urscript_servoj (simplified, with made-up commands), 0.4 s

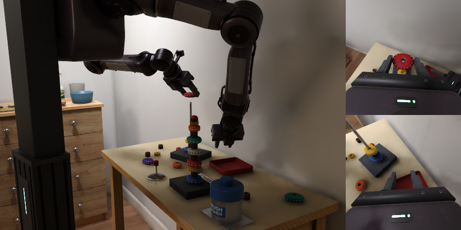R joints 65 53 -122 86 7 5 -111, 514 -191 848, 47 56 -68, 76 -65 0, 40. L joints 46 22 -84 108 13 -90 -105, 503 -25 1034, 74 6 -67, 8 -100 0, 60. Torso joints 862. Base. Camera -467 -968 1214, 67 72 -20, 73 -68 -2
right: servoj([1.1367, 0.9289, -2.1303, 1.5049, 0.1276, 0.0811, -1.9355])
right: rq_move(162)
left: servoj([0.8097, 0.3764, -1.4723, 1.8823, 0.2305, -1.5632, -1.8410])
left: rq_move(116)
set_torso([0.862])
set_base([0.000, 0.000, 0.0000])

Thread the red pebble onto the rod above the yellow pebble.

left: servoj([0.8201, 0.3590, -1.5128, 1.8606, 0.2370, -1.5606, -1.8077])
left: rq_move(139)
set_base([0.000, 0.000, 0.0002])
